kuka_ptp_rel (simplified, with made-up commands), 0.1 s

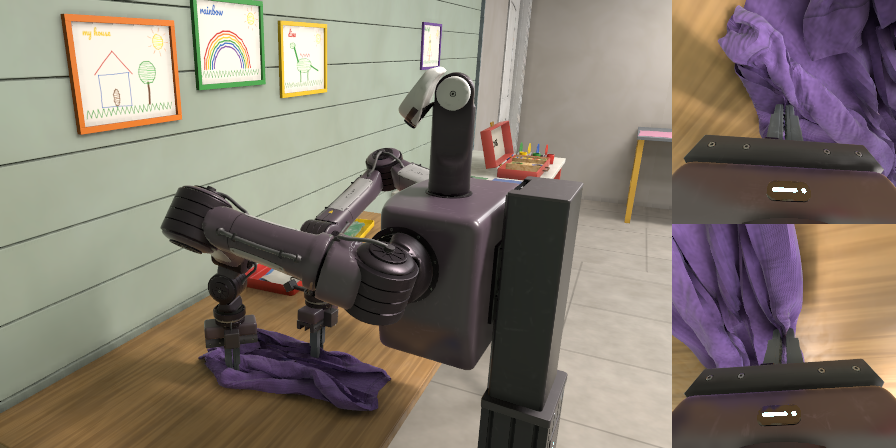R joints 99 28 -116 116 -64 -2 -5, 378 -70 800, 0 6 -100, 1 -100 -6, 6. L joints 106 17 -128 92 -56 15 -61, 497 93 798, 0 0 -100, -70 -71 0, 3. Torso joints 659. Base. Camera -254 885 1486, 49 -81 -31, -85 -52 0

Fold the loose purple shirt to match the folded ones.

R: GRIP(3.4)
L: GRIP(5.4)
